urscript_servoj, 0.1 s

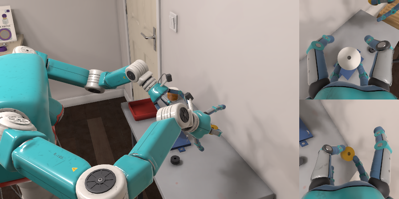R joints 64 73 -55 105 -119 44 -53, 614 -285 168, 76 30 -58, 35 -93 -2, 29, tips 0 -21 123, 76 0 122, 0 21 122, -76 0 122. L joints 63 8 -37 84 -141 68 -32, 568 -102 135, 50 -61 -62, -26 -78 56, 64, tips 0 54 123, 53 0 123, 0 -23 126, -23 0 126. Torso joints 416. Base. Camera 211 -918 711, 26 82 -51, 95 -32 -4
servoj([1.1108, 1.2701, -0.9603, 1.8349, -2.0765, 0.7615, -0.9177]) # right
rq_move(196) # right
set_thumb([0.000, -0.021, 0.123]) # right
set_index([0.076, 0.000, 0.122]) # right
set_middle([0.000, 0.021, 0.122]) # right
set_ring([-0.076, 0.000, 0.122]) # right
servoj([1.1044, 0.1456, -0.6380, 1.4668, -2.4523, 1.1911, -0.5579]) # left
rq_move(126) # left
set_thumb([0.000, 0.054, 0.123]) # left
set_index([0.053, 0.000, 0.123]) # left
set_middle([0.000, -0.023, 0.126]) # left
set_ring([-0.023, 0.000, 0.126]) # left
set_torso([0.416])
set_base([0.000, 0.000, 0.0000])

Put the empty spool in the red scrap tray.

servoj([1.1086, 1.2686, -0.9607, 1.8356, -2.0810, 0.7613, -0.9150]) # right
rq_move(226) # right
set_thumb([0.000, -0.005, 0.115]) # right
set_middle([0.000, -0.002, 0.111]) # right
set_ring([-0.075, 0.000, 0.122]) # right
servoj([1.1338, 0.1776, -0.6027, 1.5397, -2.4587, 1.2828, -0.4890]) # left
rq_move(155) # left
set_index([0.054, 0.000, 0.123]) # left
set_middle([0.000, -0.017, 0.124]) # left
set_ring([-0.016, 0.000, 0.124]) # left
set_torso([0.417])
set_base([0.000, 0.000, 0.0004])
